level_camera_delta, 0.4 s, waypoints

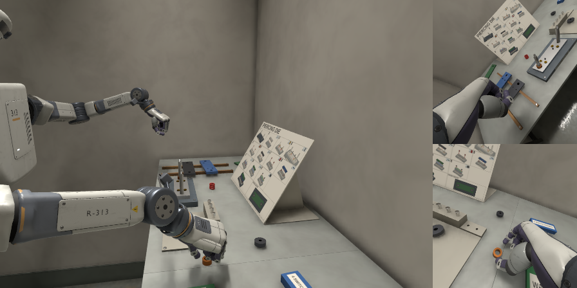R -21 392 570, -2 93 38, 99 -4 16, 21, tips 15 22 124, 15 72 125, 7 43 74, -10 40 66, -22 39 59. L -264 245 1265, 0 100 0, -98 0 18, 0, tips 35 -65 102, 21 -42 64, 5 -40 64, -10 -38 58, -22 -38 55. Base. Camera 1209, 0 22 98, 100 0 0

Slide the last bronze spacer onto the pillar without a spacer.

R499511508500500500501t500500500i500499500m500500500r500500500l500500500 L500500500t499499501i500500500m501500500r500500500l500500501 B500500500
